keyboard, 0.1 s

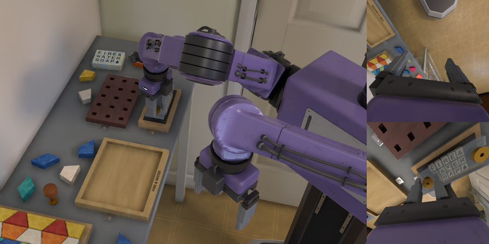R -35 908 948, 0 100 0, 55 0 84, 32. L 104 694 479, 0 100 0, 68 0 -73, 94. Camera 973, 4 71 70, 100 -5 0

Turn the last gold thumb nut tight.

R> q1 z10
